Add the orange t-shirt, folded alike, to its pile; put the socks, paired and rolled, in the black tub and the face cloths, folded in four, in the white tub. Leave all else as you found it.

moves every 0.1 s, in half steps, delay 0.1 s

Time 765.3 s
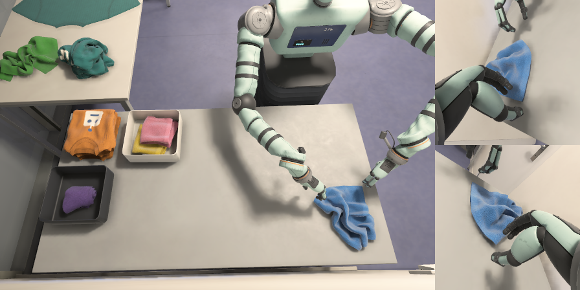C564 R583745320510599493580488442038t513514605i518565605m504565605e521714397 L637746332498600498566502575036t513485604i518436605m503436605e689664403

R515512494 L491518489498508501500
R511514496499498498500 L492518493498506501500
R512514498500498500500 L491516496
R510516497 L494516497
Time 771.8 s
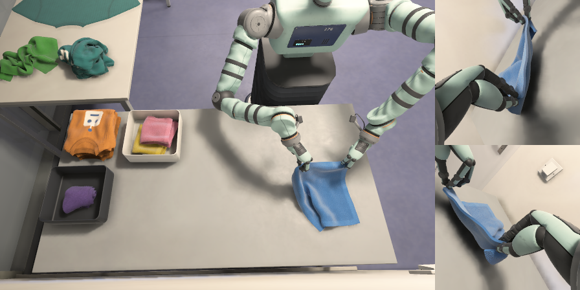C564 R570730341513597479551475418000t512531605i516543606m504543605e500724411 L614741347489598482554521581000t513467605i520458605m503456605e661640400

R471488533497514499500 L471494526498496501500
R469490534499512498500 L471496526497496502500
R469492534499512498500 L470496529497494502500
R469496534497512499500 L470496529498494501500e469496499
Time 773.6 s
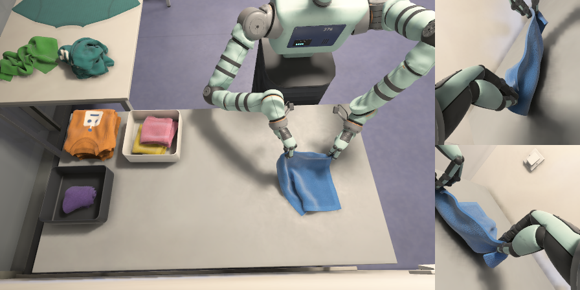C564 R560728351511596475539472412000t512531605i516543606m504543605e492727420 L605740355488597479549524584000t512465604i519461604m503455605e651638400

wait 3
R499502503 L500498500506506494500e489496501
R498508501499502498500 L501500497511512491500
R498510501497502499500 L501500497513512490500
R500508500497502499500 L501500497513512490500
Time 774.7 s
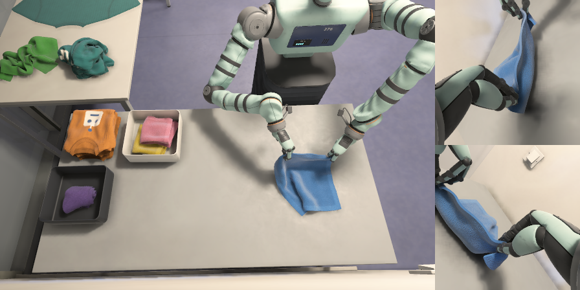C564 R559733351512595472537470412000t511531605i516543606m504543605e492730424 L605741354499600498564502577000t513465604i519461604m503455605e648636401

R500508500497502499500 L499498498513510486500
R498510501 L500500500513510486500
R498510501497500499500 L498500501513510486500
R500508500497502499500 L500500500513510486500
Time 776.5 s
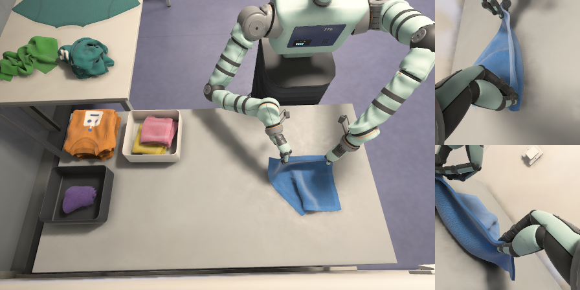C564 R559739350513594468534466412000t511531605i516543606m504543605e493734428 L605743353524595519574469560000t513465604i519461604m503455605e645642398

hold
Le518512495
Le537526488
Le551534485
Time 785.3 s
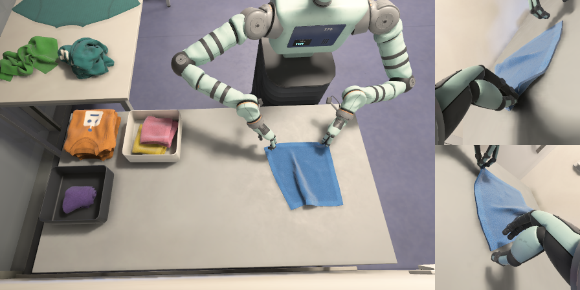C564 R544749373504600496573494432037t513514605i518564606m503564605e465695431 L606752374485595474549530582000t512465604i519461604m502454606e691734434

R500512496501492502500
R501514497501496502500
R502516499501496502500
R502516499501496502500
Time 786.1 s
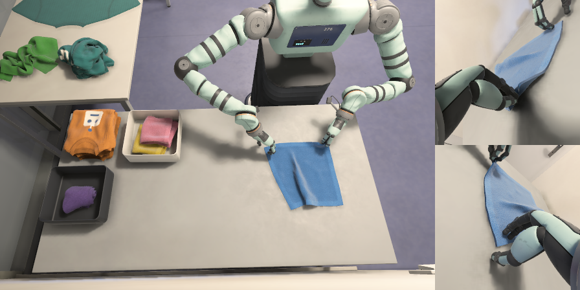C564 R545758371503600498580496440037t513514605i518564605m503564605e467699428 L606752374485595474549530582000t512465604i519461604m502454606e691734434

R501500502
hold
R501500502m501500500
Rt500503500i500498500m501498500
Rt500506500i500497500m500499500
R503500501t501511498i500494499m500497499
Rt501515497i500491498m500496499
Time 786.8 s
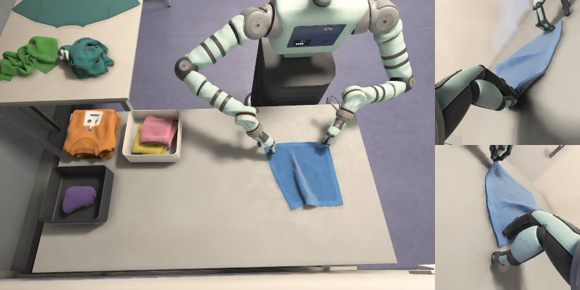C564 R545758371503600498580496440032t513518605i517562605m504563605e467699428 L606752374485595474549530582000t512465604i519461604m502454606e691734434

Rt501515496i500489498m500494499
R501500502t501511497i500491498
Rt500508498i500493499m500495500
R501498502i500495499m500496500
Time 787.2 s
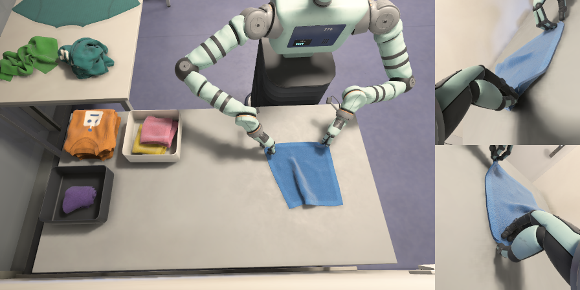C564 R545758371503600498580496440009t514533601i518552603m504557604e468699428 L606752374485595474549530582000t512465604i519461604m502454606e691734434

Rt500504499i500496499
R501498502t500504499i500495499m500497500
Rt500504499m500497500
R503498501t500504499i500495499m500497500
Rt500505499i499494499m500497500
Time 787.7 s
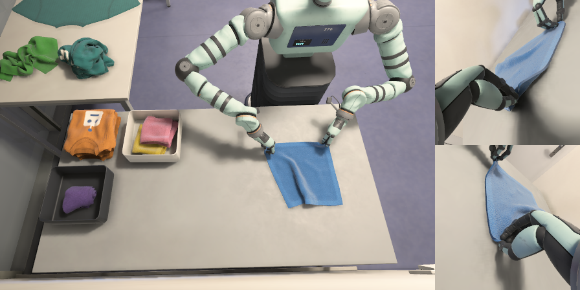C564 R545758370503600498580496440002t514536601i518549604m504552604e468699428 L606752374485595474549530582000t512465604i519461604m502454606e691734434

hold
Rt500506498i499493498m500498500
Rt500507498m500497500
Ri500493497
Rt501508497
Ri500492497m500497499
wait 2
R499496503496504498500
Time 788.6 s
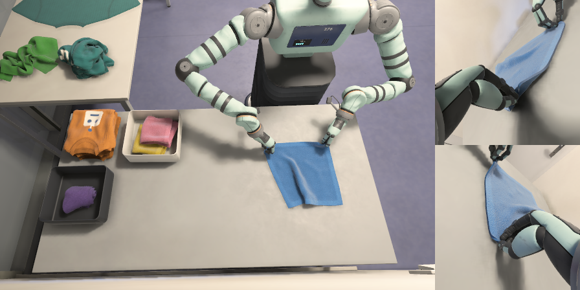C564 R546758370503600498580496440000t514536602i517549604m503548604e468699428 L606752374485595474549530582000t512465604i519461604m502454606e691734434

R500492504493510492500t500508497
R500486504492512491500i500491497
R501480506492512491500
R502476508492512491500t501508497
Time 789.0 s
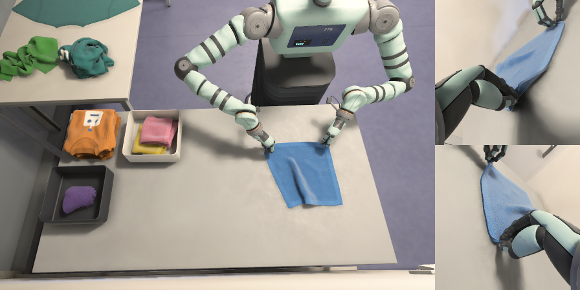C564 R546757371507600494576490436000t514536602i517549604m503547603e466700430 L606752374485595474549530582000t512465604i519461604m502454606e691734434

R504476507491512492500t501509497e492498514
R503482505e495498507
R502492503499502498500m500499500e499502503
Ri499490497e502500499
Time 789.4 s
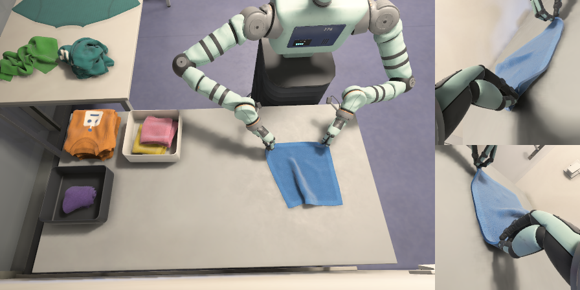C564 R546752371512598488570483431000t514537602i518549605m503547603e465700434 L606752374485595474549530582000t512465604i519461604m502454606e691734434

Rm500499500
Rm500499500
Rt501509496i499490496m500499500
R503488501499504498500m500499500 L504488500498496501500
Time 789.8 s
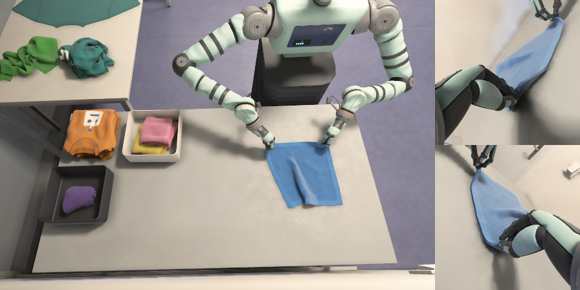C564 R546752371513598488570483431000t513539602i517546604m503546603e465700434 L606752374485595474549530582000t512465604i519461604m502454606e691734434

R504476500496508498500i500492497 L506478499497494502500
R504470500496510498500t500495503i501499501m500500502 L506472499497494502500
R504470500495510496500t500496503m500498502 L508468498497492502500
R506470499495512496500t500497503i500497501 L510468497497492502500
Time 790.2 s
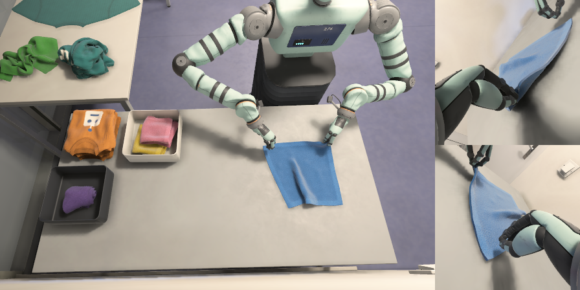C564 R547748371514598485566480427000t513537603i518546605m503545604e464700435 L607748373485595471545533583000t512465604i519461604m502454606e690734434

R507468500495512496500t500499501i499498500m500499500 L510468497497492502500
R507466500495510499500t501507497i499493497m500497498 L511466499496492500500
R504474500496506498500t502515494i499489495m500495497 L507474500
R503488501t502513495i499491496m500495498
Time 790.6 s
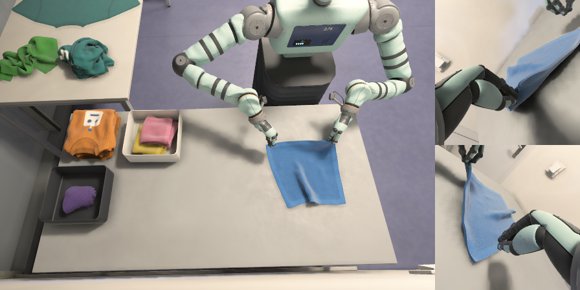C564 R548741370515597480559476423000t512536604i518543605m503543605e464700435 L609741372486594468540535585000t512464604i519461604m502454606e690734433

R501496502500502500500t501504499i500497499m500499500
Rt501502500
Rt501501499i500498499
R502498503t501502499
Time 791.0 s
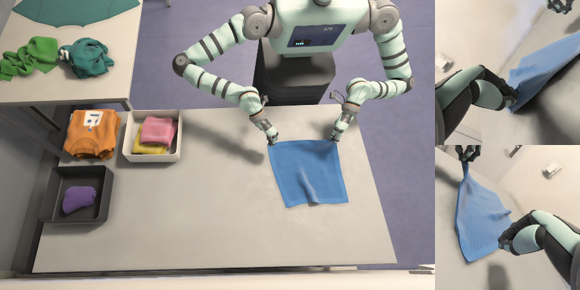C564 R548741370515597480558475422000t512537604i518543605m503542605e464700435 L609741372486594468540535585000t512464604i519461604m502454606e690734433

R502506508501494502500t501500499i499500500m500501500 L499500503
R502514512505490504500t500497500i500502500m500503500 L499504503
R502518512505488504500t500490501i500509501m500510501 L499506503
R503518514505488504500t500495501i500504501m500504501 L499508503500502500500
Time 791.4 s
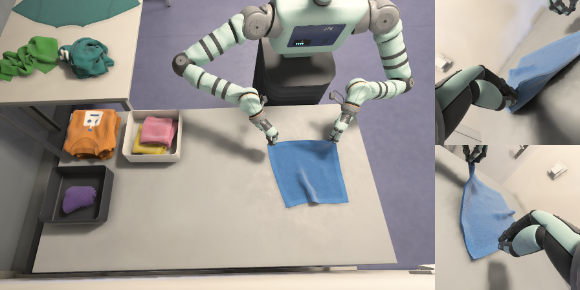C564 R548744372514598483562478425000t512535604i518545605m503544605e464700435 L609742372486594468540535585000t512464604i519461604m502454606e689734433

R502516512505488504500t501492500i500507500m500508500 L500508504
R502516512505488504500t501498500i500501499m500502500 L500506504
R503516510506488506500t501493500i500506499m500507500 L499506503
R502516508506488506500t500498500i500502500m500502500 L499506503501502502500
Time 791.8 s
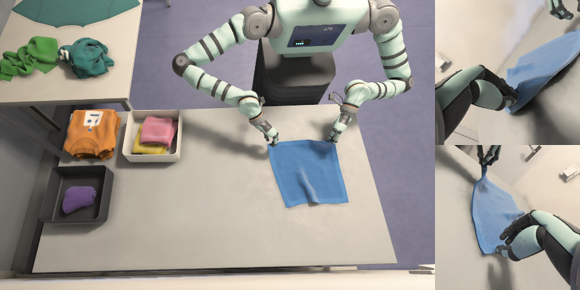C564 R549749374512599488571484431012t513527604i518551605m503552605e465699433 L609744373486594468540535585000t512464604i519461604m502454606e690735434

R503514505505488504500t500493500i500507500m500507500 L499506503
R502512503505490504500t500489500i500511500m500510500 L499506503
R502514503502494503500t500487500i500513500m500512500 L499506503
R501516502501498502500 L499506503
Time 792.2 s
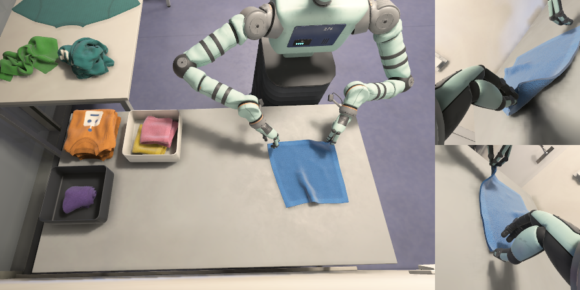C564 R549752375509599492576488436028t513519604i518560605m503560605e465698432 L608746373485594469541535584000t512464604i519461604m502454606e690735435

R499516503t500495500 L499506503502502499500
R501514502501500502500 L499506503
R501512502 L499506503
R501512502 L500506504
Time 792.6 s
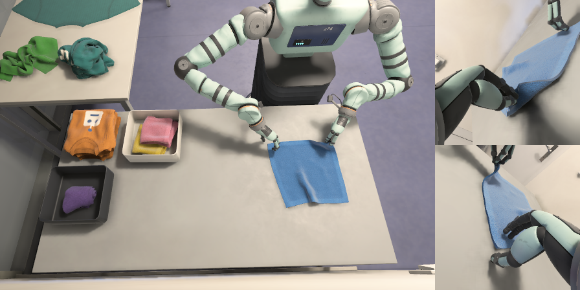C564 R549756375508599493576489436042t513512604i518567605m503566605e466701431 L608748373485594469542534584000t512464604i519461604m502454606e690735436

R501508502
R501504502501500502500
R501504502
R501506502
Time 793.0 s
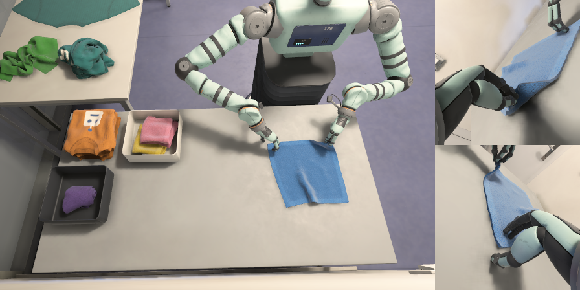C564 R549757375508599493576490436042t512512604i518567605m503566605e467702431 L608749374485594469542534584000t512464604i519461604m502454606e690735436

L500498500
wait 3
Rt502500501
R500504500500500500500
R500502500503500505500
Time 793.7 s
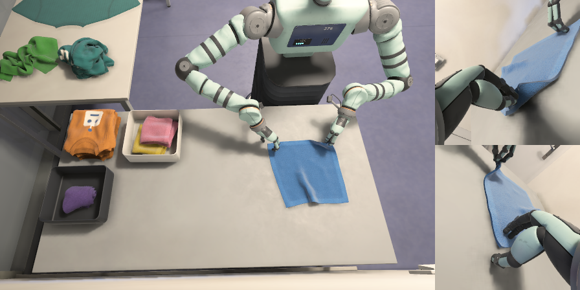C564 R549757375507600494576491436042t512512605i518567605m503566605e467702430 L608749373485594469542534584000t512464604i519461604m502454606e690735436

R501502502507500508500
R501500502507500508500
R503498501506500506500t501501500i500499500
Rt500507499i500495500m500498500
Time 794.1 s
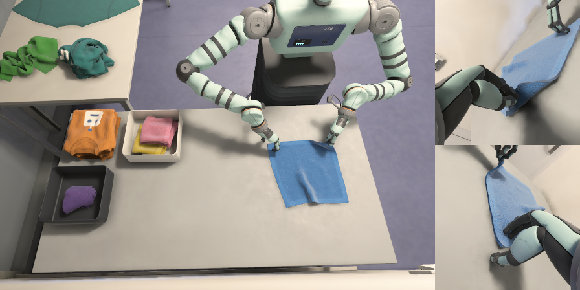C564 R549758375501600499577498436042t514512605i518567605m503566605e469701427 L608749373485594469542534584000t512464604i519461604m502454606e690736436

R503500501t500512498i500493500m500496500
R503500498t499503499i500496500
R503500498t500503500i500497500m500498500
R504500500t499498501i500498500m500499501
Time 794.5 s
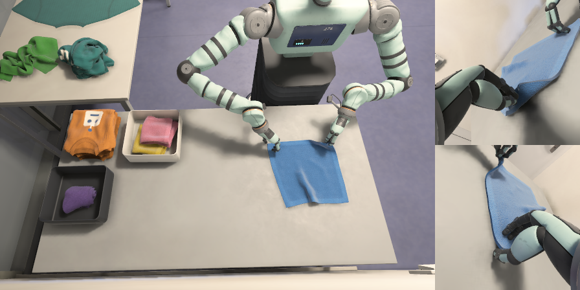C564 R550758374501600499577499436030t513519604i518562605m503562605e469701427 L608749373485594469542534584000t512464604i519461604m502454606e690736436

R503500498t500502500i500496500m500496500
R505500497
R505500497t500506499i500497500m500499500
R503500498499502498500t501512498i500494499m500498500
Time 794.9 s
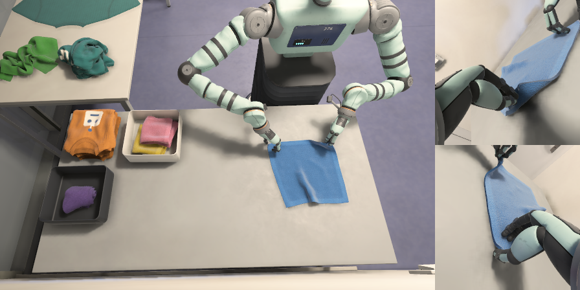C564 R551758374501600499577499436024t513521604i518557605m503558604e470702426 L608749373485594469542534584000t512464604i519461604m502454606e690736436

R503500498t501516496i500491498m500497499
Rm500496499
R503498501498500501500t500509497i499493498m500496499
R504498500i499495499m500497500
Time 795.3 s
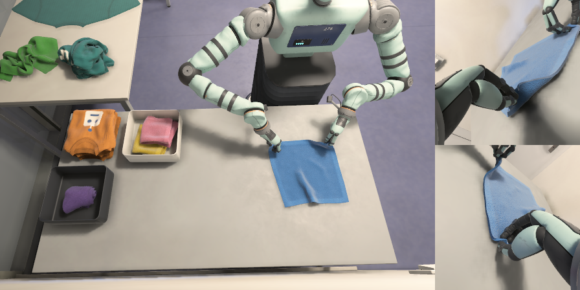C564 R551758373502600499576498435005t514535601i518550603m503555603e470702426 L608749373485594469542534584000t512464604i519461604m502454606e690736436

R503498498t500504499m500497500
R503498498499500498500i500496499
Rt500505499i500495499m500498500
Rt500506498i500494498m500498500
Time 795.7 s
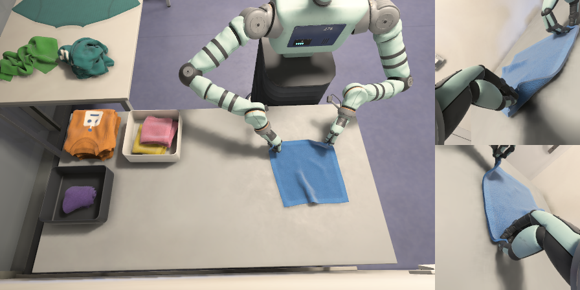C564 R552758372503600498576496435001t514536601i517549604m503551603e471703425 L608749373485594469542534584000t512464604i519461604m502454606e690736436

R501498502m500498500
Rt500507498i500494498m500498500
hold
Ri500493498m500498500
R503498501
Rt501507498i500492498m500498500
Rt501508497
Ri499492497m500498500
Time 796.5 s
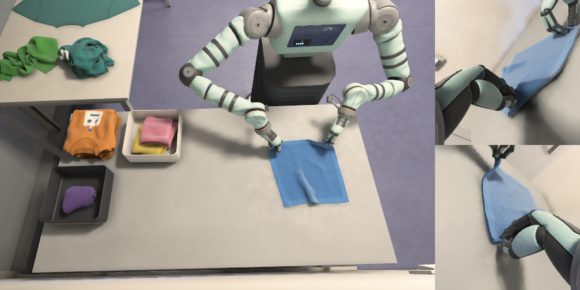C564 R553758372503600498576496435000t514536602i518548605m503548604e471703425 L608749373485594469542534584000t512464604i519461604m502454606e690736436

R501498502t500509497i499491497
hold
Rm501498499
R501496502499500498500t501510496m501497499
R499494503495504496500i500490496
R499492503492506493500
R498488504491508492500
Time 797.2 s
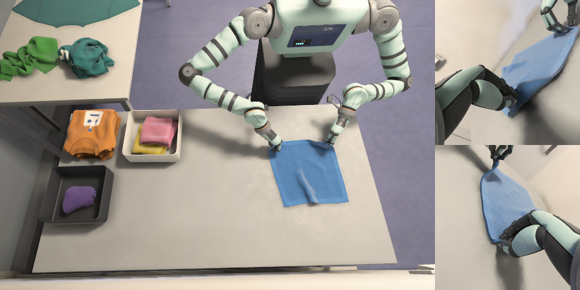C564 R553757372506600495575492434000t514537603i518548605m504547604e470704427 L608749373485594470542534584000t512464604i519461604m502454606e690736436

R495482503492508491500
R498478504492508491500
R498476504492506491500
R496472505491506492500
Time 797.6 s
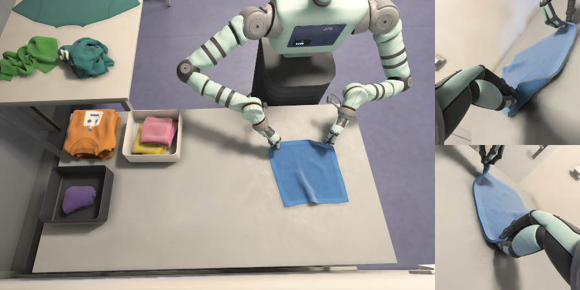C564 R552753372512599488570483430000t514537603i519548605m504547604e468704431 L608749373485594469542534584000t512464604i519461604m502454606e690736436

R495478503493506495500
R499488503
hold
hold
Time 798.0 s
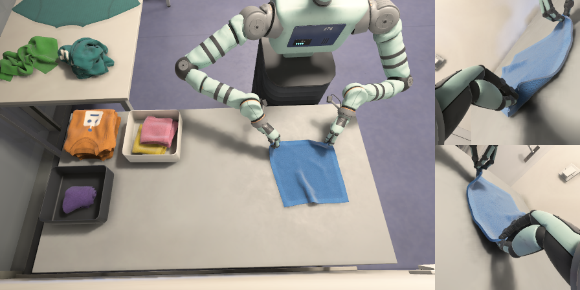C564 R551750372514598485568479429000t514537603i519548605m504547604e466704433 L608749373485594469542534584000t512464604i519461604m502454606e690736436

hold
Le513478483
Le532446456
Le537422440
Le531414438
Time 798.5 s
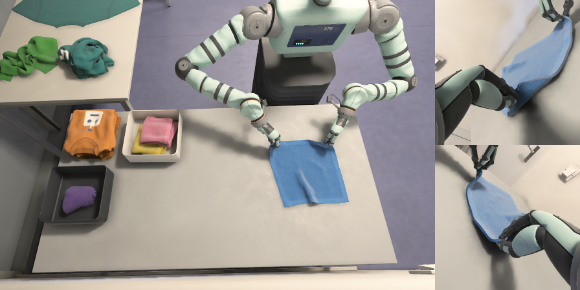C564 R551750373514598485568479429000t514537603i519548605m504547604e466704433 L608749373485594469542534584000t512464604i519461604m502454606e695726428

Le522412441
Le514412444
Le503414445
Le498430457
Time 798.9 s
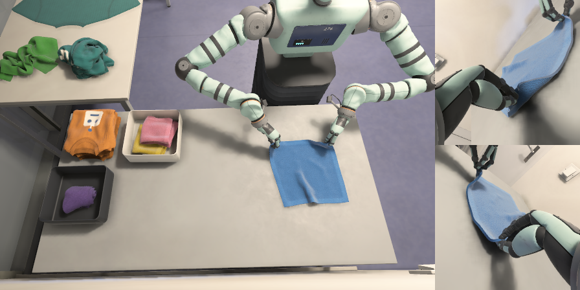C564 R551750372514598485568479429000t514537603i519547605m504547604e466704433 L608749373485594469542535584000t512464604i519461604m502454606e698707416

hold
hold
hold
R500488500499504498500 L503490501500498500500
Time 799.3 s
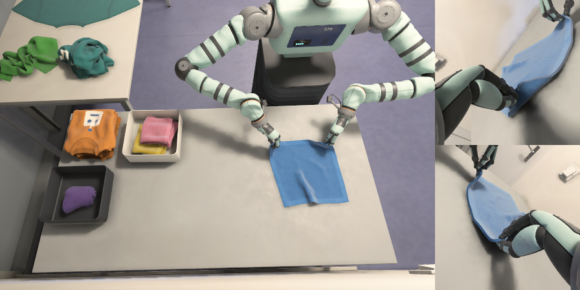C564 R551750372514598485568479429000t514537603i519548605m504547604e466704433 L608749373485594469542534584000t512464604i519461604m502454606e698703414

R501480497498508497500 L506482499498496501500
R503476498496510498500 L506478499498496501500
R503474498496510498500 L507476500498494501500
R503472498496508498500 L507474500498494501500
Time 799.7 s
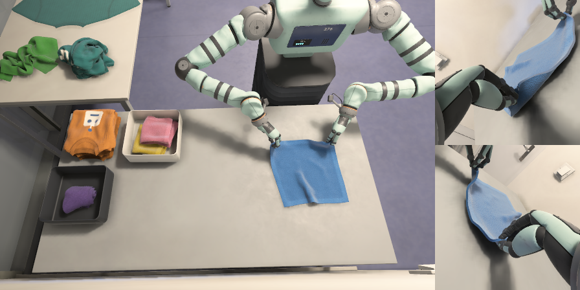C564 R552746372515597482563477426000t514537602i519547605m504547604e466704434 L609746373485594468539535585000t512464604i519461604m502454606e699702414

R503470498497508499500 L506474499498494501500e502484496
R505468497497510499500 L508470498497494499500
R505468497496510498500 L508468498497494499500
R505466497496508498500 L508468498498494501500
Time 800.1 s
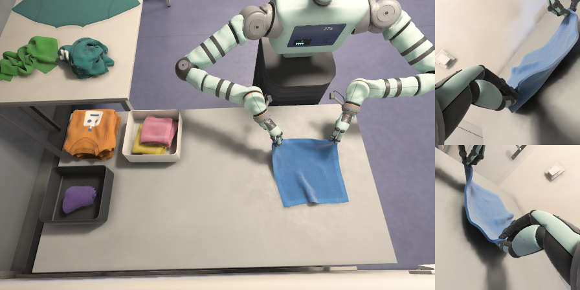C564 R552740371515597479557474422000t514537602i519547605m504547604e467704433 L611740372487593466535536586000t512464604i519461604m502454606e699698413

R505464497496510498500 L509466499498496501500
R506462499496512498500 L509464499498494501500
R506460499496514498500 L511462499498492501500
R508456498494514497500 L512458498496490500500
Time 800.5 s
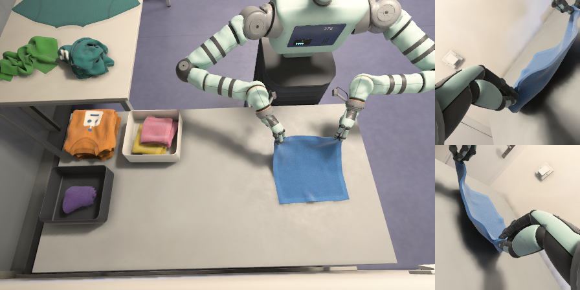C564 R553733369515596475550471418000t514537602i519547605m504547604e468703430 L613733371487593465531538587000t512464604i519461604m502454606e700695413

R508454498494514497500 L512454498496490500500e500474493
R509450499495514499500 L511450496498490501500
R510448497495514499500 L511448496498490501500
R511448499494514497500 L512448498497492499500
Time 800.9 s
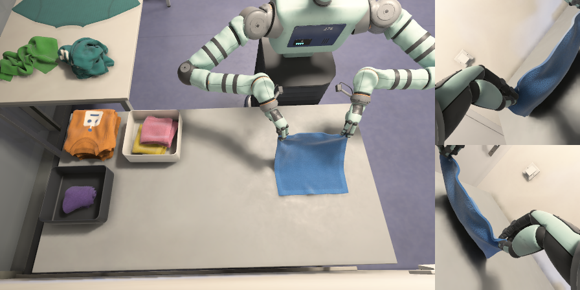C564 R555723368514594470541467415000t513537602i519547605m504547604e471702425 L615723370489592462524539589000t512464604i519461604m502454606e701689412

R511448499494514497500 L512448498497492499500
R511450499495514499500 L512448498498490501500
R511450499495514499500 L512450498498490501500
R508452498494514497500 L511452499497490499500
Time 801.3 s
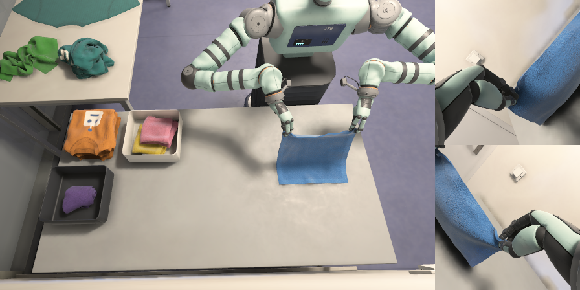C564 R557712367512593465530463412000t513537602i519547605m504548604e475700418 L618712369492591460518541589000t512464604i519461604m502454606e701683411

R508454498494514497500 L508454498497492499500e497468495
R509456499495512499500 L508456498497492499500e498468497
R507460500496512500500 L509458499496492500500e496472498
R506462499496510500500 L507460500497492502500
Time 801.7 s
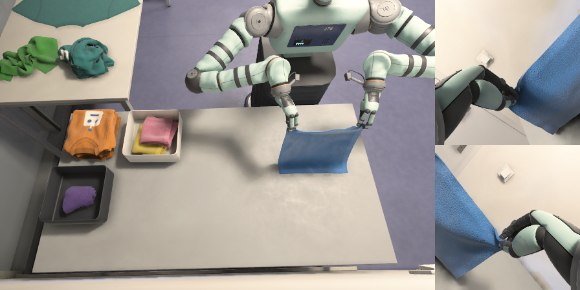C564 R559703366510591460521459411000t513537602i519547605m504548604e480696411 L620703368495590458512543590000t512464604i519462604m502454606e700676410

R506460499497510499500 L506460499498492501500
R506460499497510499500 L506460499497492499500
R506462499496510500500 L506462499497492499500
R506462499496510500500 L506464499497492499500
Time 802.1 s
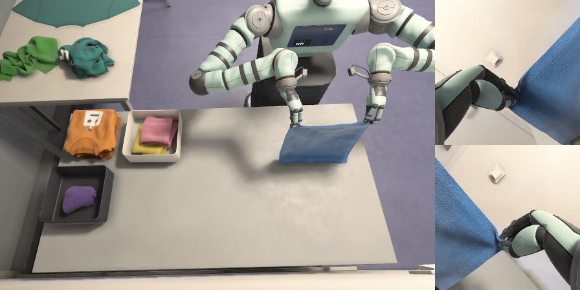C564 R560695365507590457514456411000t513537602i519547605m504548604e484690406 L622695367497590456507544589000t511464604i519462604m502453606e699670410

R506464499497510499500i498491497 L506464499497492499500
R504464500497510499500 L506464499498492501500
R505466501497510499500 L504466500498492501500
R505468501497510499500m500497499 L504468500497492499500
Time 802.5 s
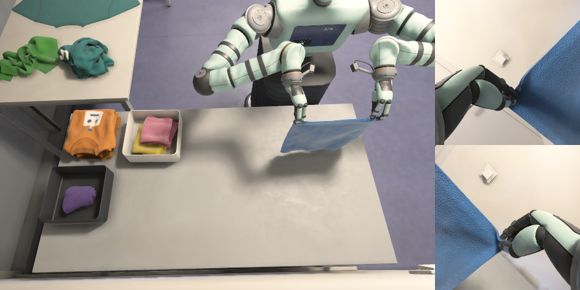C564 R561688364504589454507454411000t513536603i518547605m504548604e488683401 L623688366499589454501546589000t511464604i519462604m502453606e698665410

R504468500498508501500t502511496 L504470500497494499500
R503480501498504501500 L503480501
Ri500491496
R499496503m500496498 L499496503
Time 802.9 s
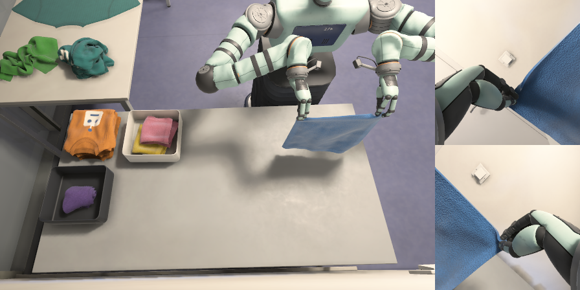C564 R562683364501588453503453412000t512537603i517547605m504548605e490679400 L624683366501588453498547588000t511464604i519462604m502453606e698663410

Ri499490496
hold
hold
R499498505
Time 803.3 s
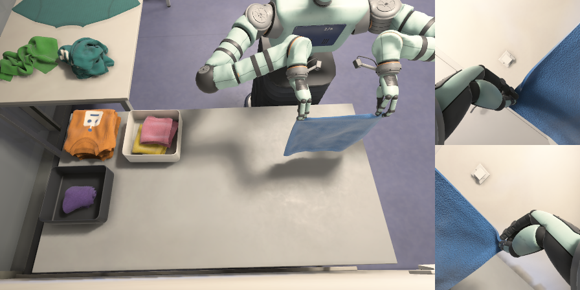C564 R562683364501588453503453412000t513537603i517547605m504547604e490679400 L624683366501588453498547588000t511464604i519462604m502453606e698662410

L498496504
hold
L500498504500498500500
hold
